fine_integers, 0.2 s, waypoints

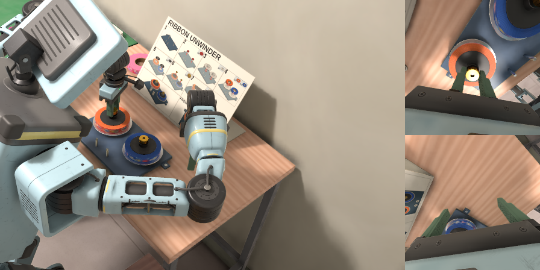R 507 -261 967, 0 0 -100, -67 -74 0, 110. L 457 64 933, 0 0 -100, -91 -41 0, 29. Base. Camera -331 -908 2054, 58 43 -69, 70 -70 15
50664,-26100,96749,29263,-11348,0,11000,45713,6444,93306,-26369,17074,4,2864,0,0,0

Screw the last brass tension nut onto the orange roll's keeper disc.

50658,-26111,96770,29266,-11349,-2,11000,45778,6377,93412,-26370,17073,2,4364,1,-3,-1
